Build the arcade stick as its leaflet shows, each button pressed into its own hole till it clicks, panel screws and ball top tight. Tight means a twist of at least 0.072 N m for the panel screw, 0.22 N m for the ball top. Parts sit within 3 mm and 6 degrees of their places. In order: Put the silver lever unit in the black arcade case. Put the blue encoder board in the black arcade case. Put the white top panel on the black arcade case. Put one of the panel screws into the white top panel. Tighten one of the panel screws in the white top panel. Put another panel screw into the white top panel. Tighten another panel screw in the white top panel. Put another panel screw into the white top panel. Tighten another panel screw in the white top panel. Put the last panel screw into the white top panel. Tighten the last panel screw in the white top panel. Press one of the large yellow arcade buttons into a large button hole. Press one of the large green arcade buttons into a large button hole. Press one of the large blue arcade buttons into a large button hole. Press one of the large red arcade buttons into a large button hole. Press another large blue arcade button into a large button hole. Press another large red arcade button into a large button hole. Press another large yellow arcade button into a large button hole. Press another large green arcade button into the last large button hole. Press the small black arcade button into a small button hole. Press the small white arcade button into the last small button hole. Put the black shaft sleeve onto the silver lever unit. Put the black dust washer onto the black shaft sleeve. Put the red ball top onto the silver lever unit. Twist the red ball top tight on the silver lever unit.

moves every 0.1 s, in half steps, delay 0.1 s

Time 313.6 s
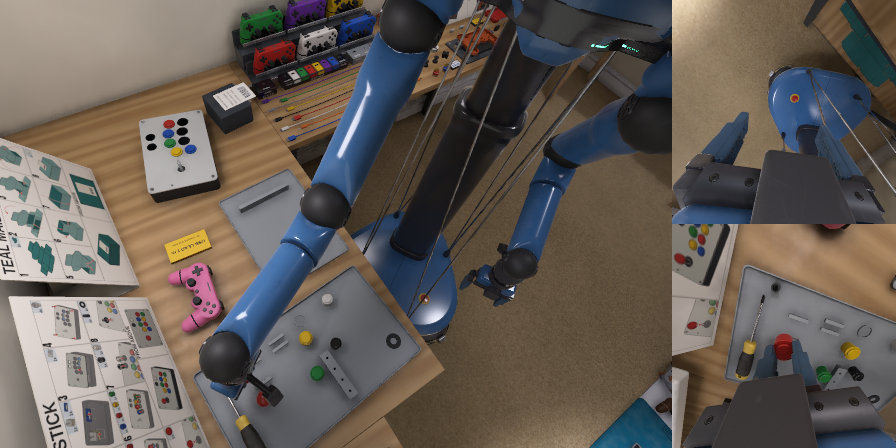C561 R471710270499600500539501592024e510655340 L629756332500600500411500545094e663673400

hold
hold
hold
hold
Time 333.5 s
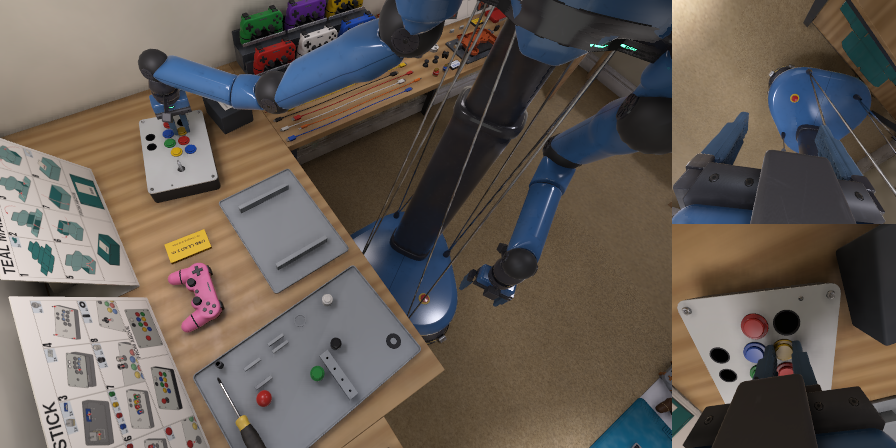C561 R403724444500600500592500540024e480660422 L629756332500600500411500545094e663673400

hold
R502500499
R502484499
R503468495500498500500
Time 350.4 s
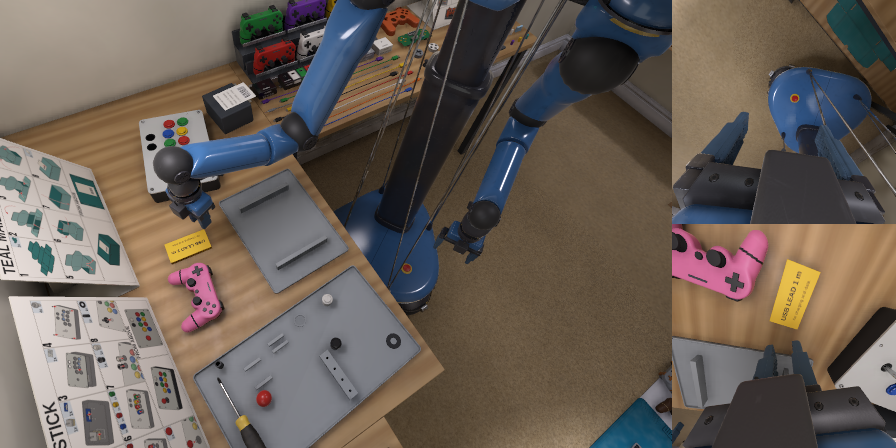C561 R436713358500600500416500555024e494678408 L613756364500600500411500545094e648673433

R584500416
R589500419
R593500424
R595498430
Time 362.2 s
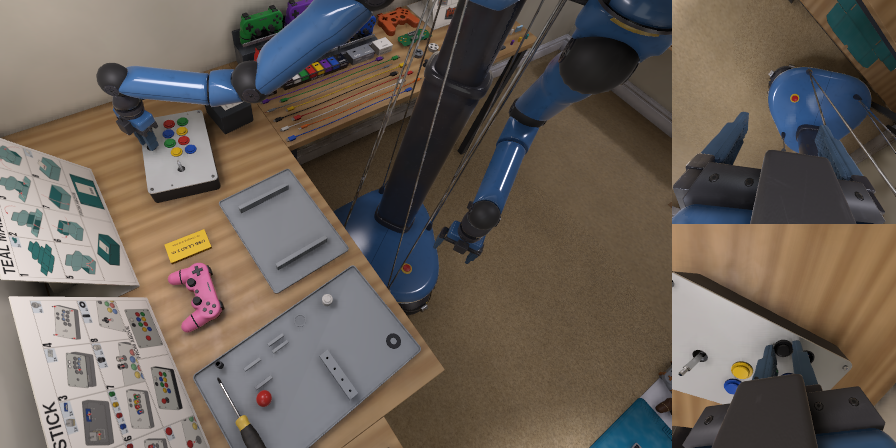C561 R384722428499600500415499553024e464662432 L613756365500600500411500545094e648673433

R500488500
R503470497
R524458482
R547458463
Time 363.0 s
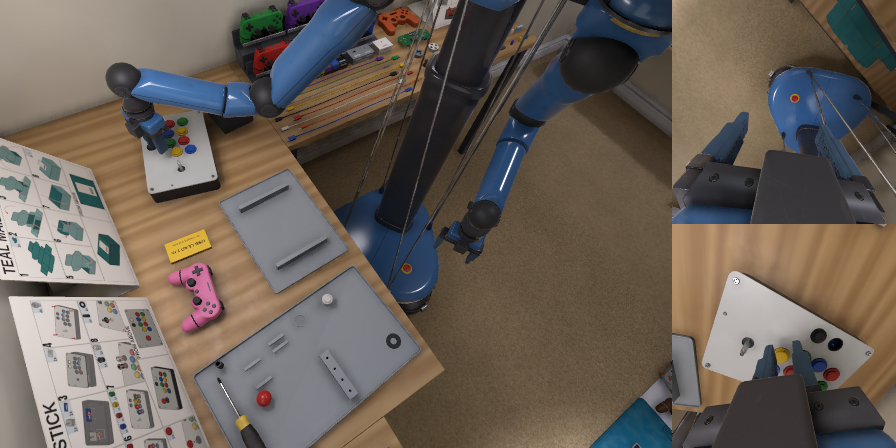C561 R398713415499600501415499553024e476672427 L613756364500600500411500545094e648673433

R576502407
R564502399499502498500
R554500394
R550500392
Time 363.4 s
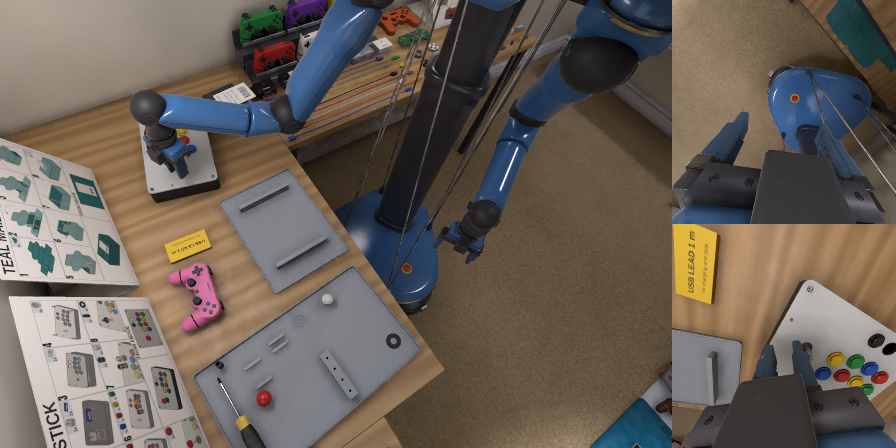C561 R414713395499600500415499553024e487678421 L613756364500600500411500545094e648673433

R553500392
R557500394
R564500399
R568500403
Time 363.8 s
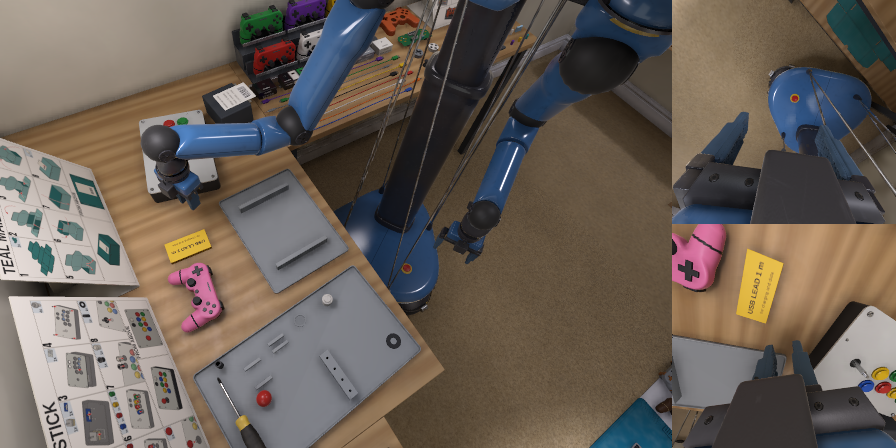C561 R426713371499600501416499554024e491678412 L613756364500600500411500545094e648673433

R574500408
R580500412
R585500418
R589500422
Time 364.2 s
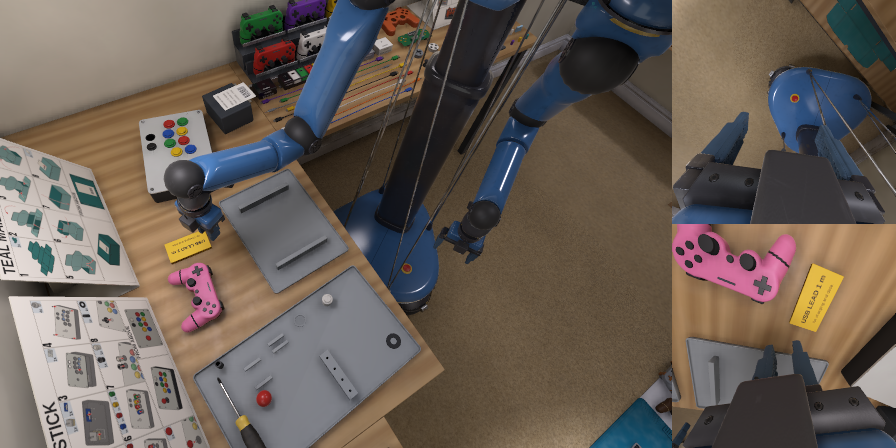C561 R443713351499600501416499554024e497678405 L613756364500600500411500545094e648673433

R593498427
R597498431
R600500436
R602500440499502498500
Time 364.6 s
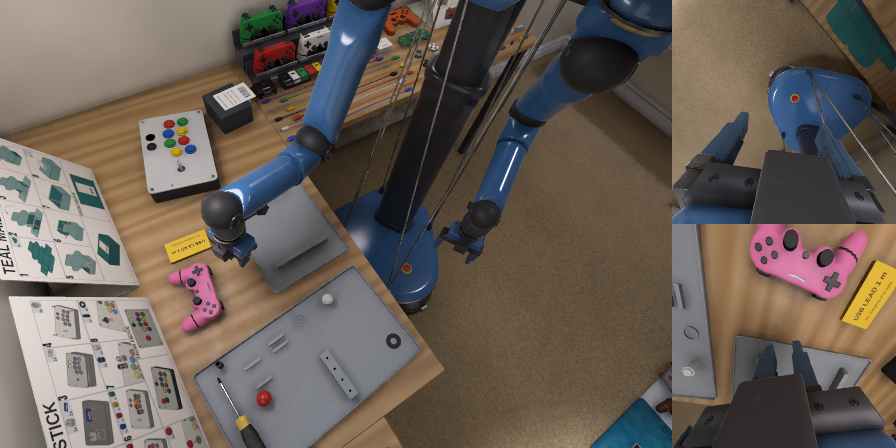C561 R463713334499600500416499554024e505678399 L613756364500600500411500545094e648673433

R605500448
R609498455
R611500461
R613500467
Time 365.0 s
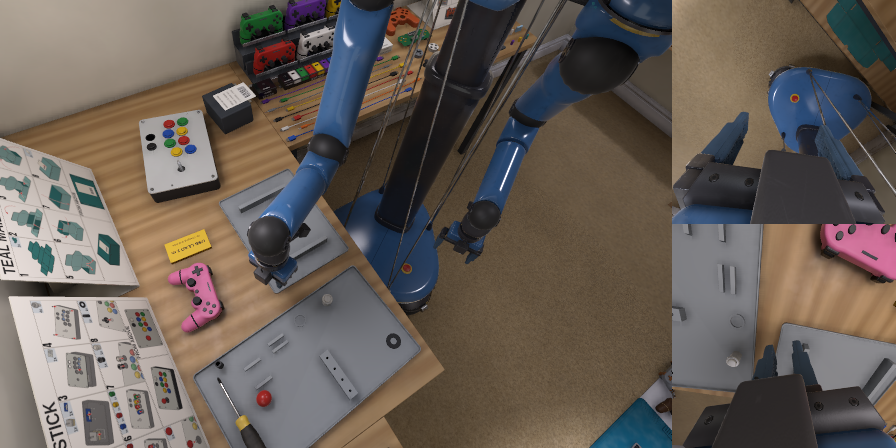C561 R487713323499600500416499554024e513678394 L613756364500600500411500545094e648673433

R615500471
R607504478
R571528495
R532554510
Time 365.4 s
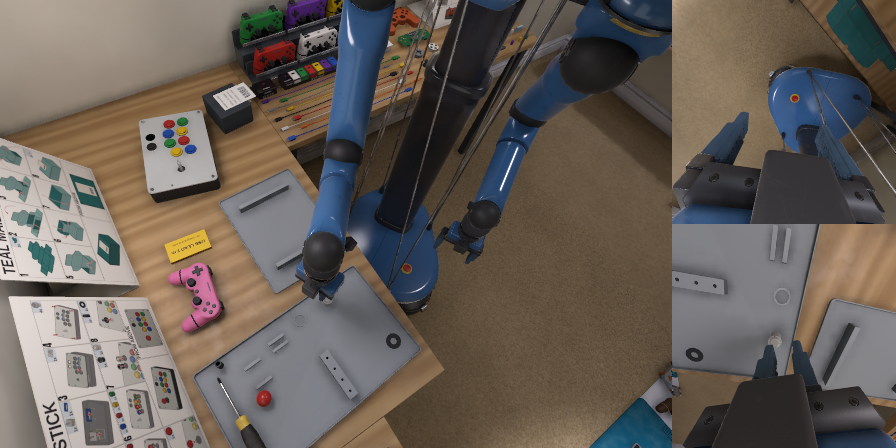C561 R512714316499600500416499554024e522678392 L613756364500600500411500545094e648673433

R508558509
R500544503
R498522501
hold
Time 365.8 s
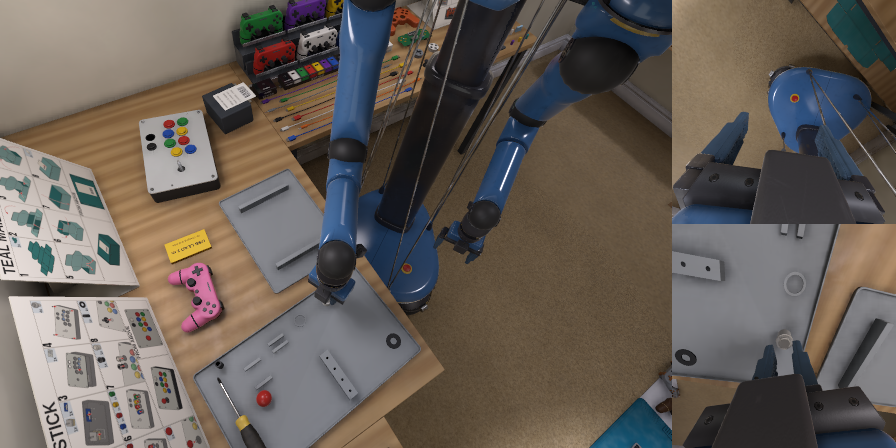C561 R516725317500600500416500554024e524680396 L613756365500600500411500545094e648673433

R500500500
hold
hold
R500508500
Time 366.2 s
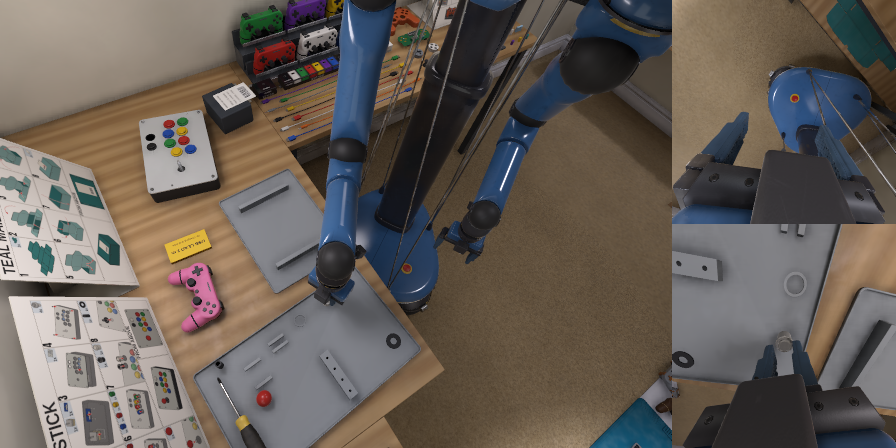C561 R516725317500600500416500554024e524680396 L613756364500600500411500545094e648673433

R500518500
R501520502
R500518500
R500512500
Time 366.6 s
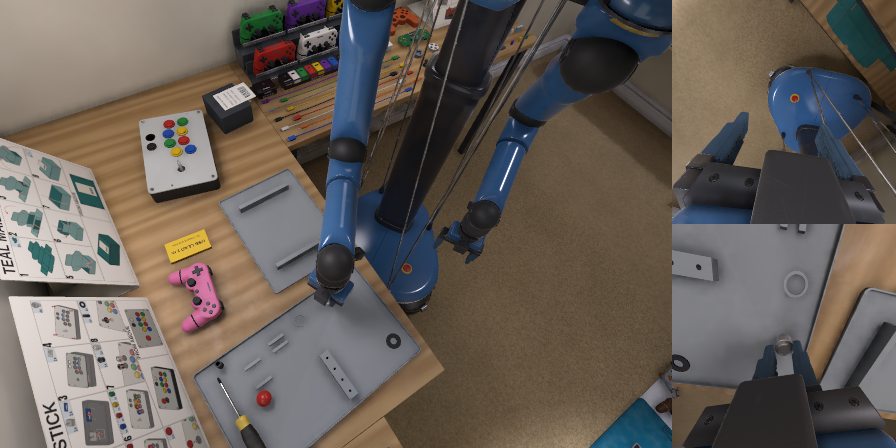C561 R516729317500600500416500554024e524680396 L613756364500600500411500545094e648673433

hold
hold
R500500500500500500485
hold
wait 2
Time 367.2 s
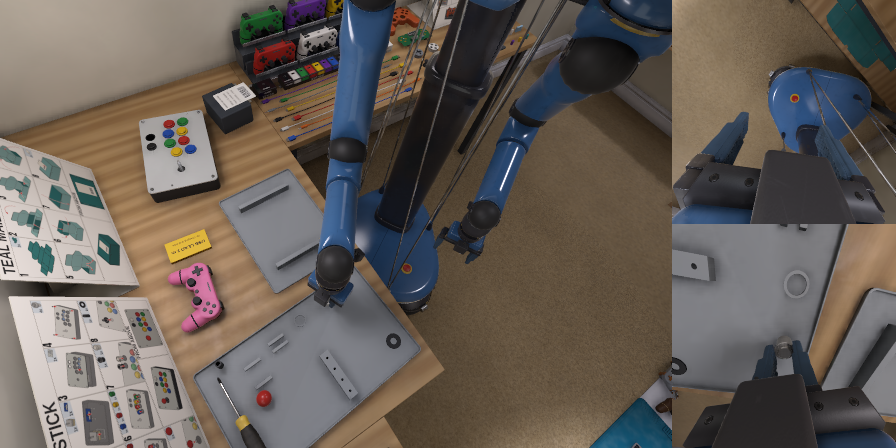C561 R516730317500600500416500554024e524680396 L613756364500600500411500545094e648673433

hold
hold
R500492500
R500480500
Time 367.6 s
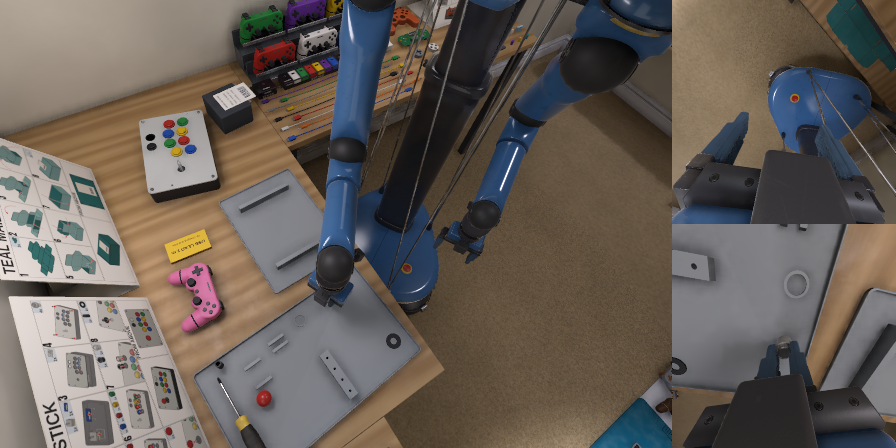C561 R516730317500600500416500554018e524680396 L613756364500600500411500545094e648673433

R500456500
R500430500
R499418483
R494420450
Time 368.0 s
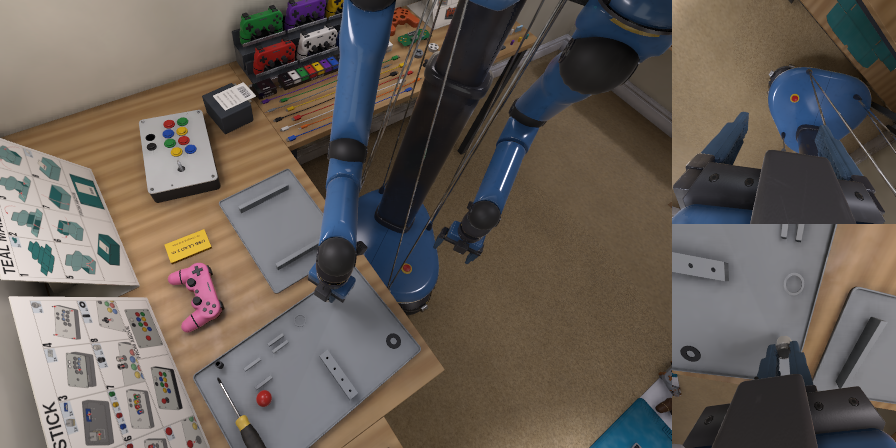C561 R516718317500600500416500554018e524680395 L613756364500600500411500545094e648673433

R494438437
R496462449
R497480469
hold
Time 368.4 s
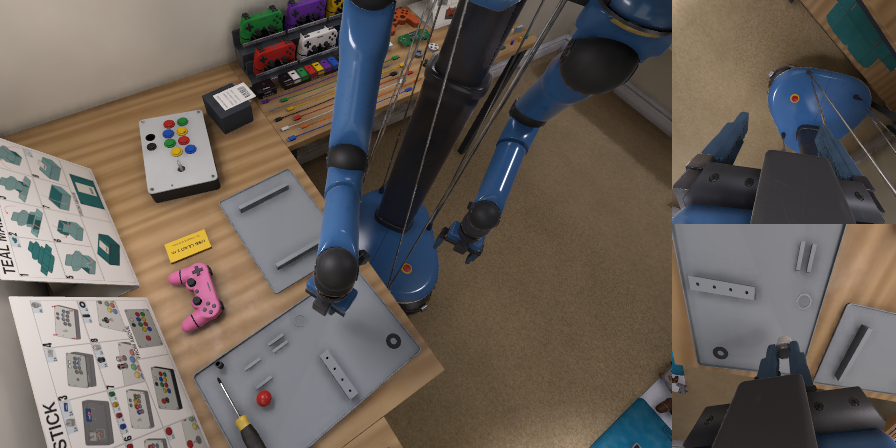C561 R515707306500600501416500554018e523672382 L613756364500600500411500545094e648673433

hold
hold
hold
R483500501
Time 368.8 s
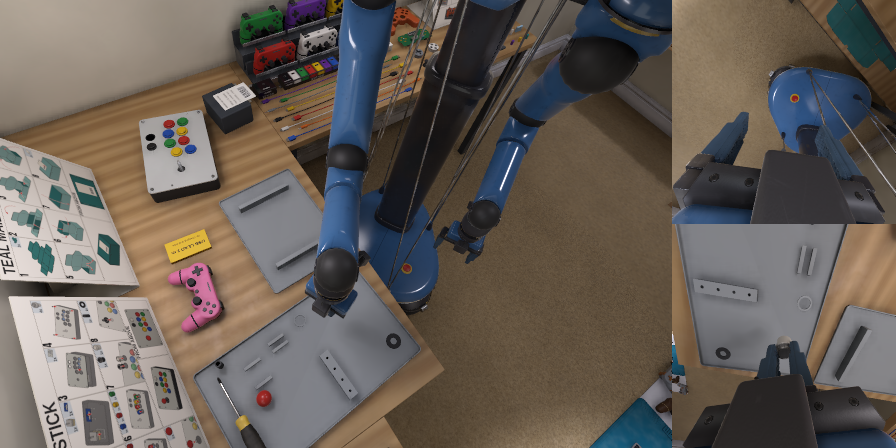C561 R515706305500600500416500554018e523671381 L613756365500600500411500545094e648673433

R460500505
R427500512
R399500520
R385500529
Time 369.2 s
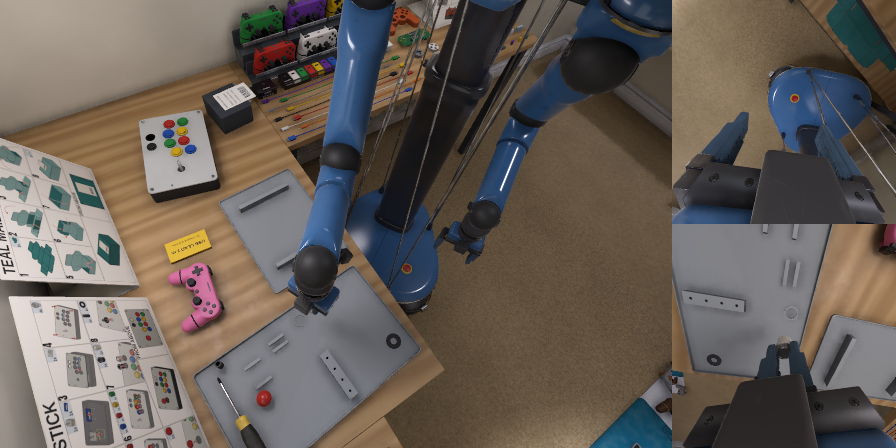C561 R503706307500600500416500554018e519671382 L613756364500600500411500545094e648673433

R383500536498498501500
R386500542
R388498547
R391498553501500502500
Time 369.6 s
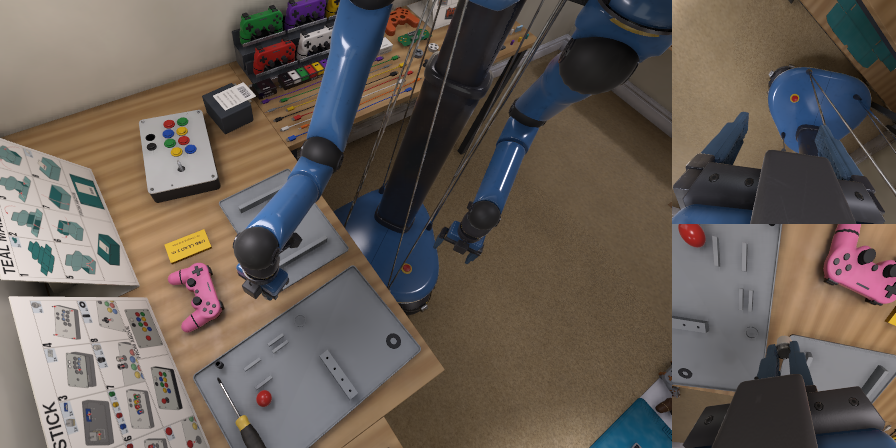C561 R477706315500600499415501553018e508671385 L613756364500600500411500545094e648673433

R392500558
R395500562
R399500570
R403500574501498502500
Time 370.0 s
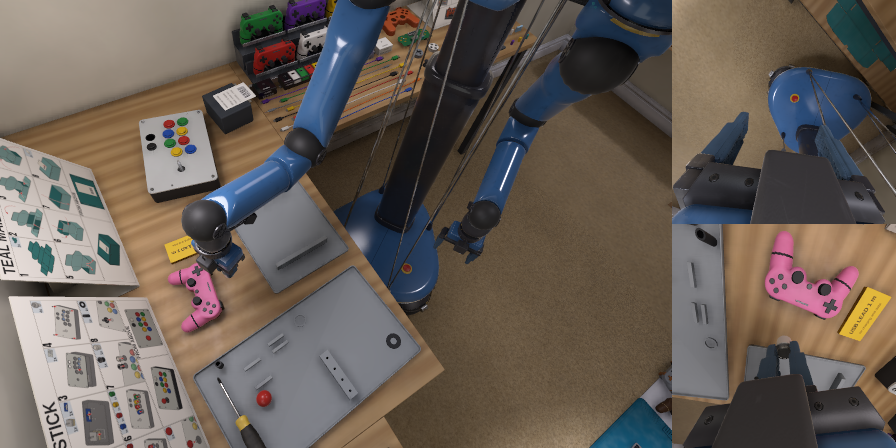C561 R453706328500600500415500553018e498671390 L613756364500600500411500545094e648673433

R407498579
R412498582
R416500587500500500500
R421500593
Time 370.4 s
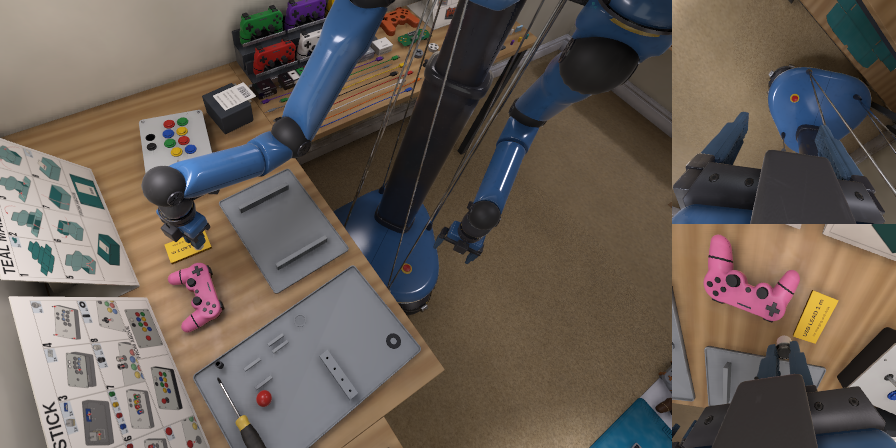C561 R433706346500600500415500553018e490671398 L613756364500600500411500545094e648673433

R425498597
R431500601
R435500602
R440500606501498502500
